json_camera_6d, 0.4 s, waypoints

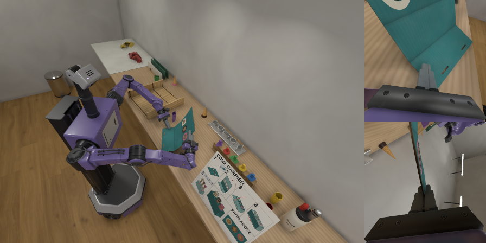R 56 77 1150, 5 -85 52, -89 -27 -36, 7. L -111 46 1398, 42 90 8, -78 40 -48, 0. Base. Camera 1065, 7 -70 -71
{"right": {"position": [0.056, 0.077, 1.150], "rotation": [-0.447, 0.448, 0.774, -0.893, -0.268, -0.361], "gripper": 0.007}, "left": {"position": [-0.111, 0.046, 1.398], "rotation": [0.466, -0.133, -0.875, -0.780, 0.405, -0.477], "gripper": 0.000}, "base": [0.000, 0.000, 0.000]}

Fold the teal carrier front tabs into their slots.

{"right": {"position": [0.015, 0.080, 1.151], "rotation": [-0.125, 0.492, 0.861, -0.991, -0.020, -0.133], "gripper": 0.000}, "left": {"position": [-0.109, 0.056, 1.410], "rotation": [0.467, -0.131, -0.874, -0.778, 0.408, -0.477], "gripper": 0.000}, "base": [0.000, 0.000, 0.000]}
